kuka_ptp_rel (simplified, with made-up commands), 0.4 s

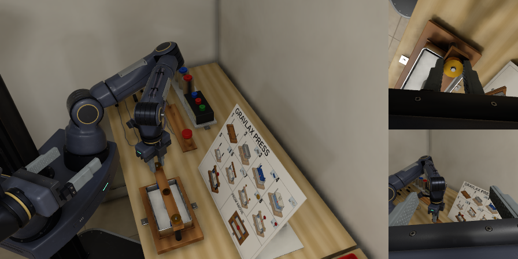R joints -16 -6 -33 103 62 94 66, 357 -175 497, 14 99 -7, 97 -13 19, 110. L joints 46 60 86 127 -72 90 -125, 337 154 130, -1 1 -100, 37 93 1, 28. Torso joints 580. Base. Camera 774 -526 993, -30 68 -67, 93 36 -5

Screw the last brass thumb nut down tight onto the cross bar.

L: PTP_REL {A1 0.24, A2 0.78, A3 0.69, A4 0.00, A5 -0.31, A6 0.73, A7 -3.82}
L: GRIP(19.2)
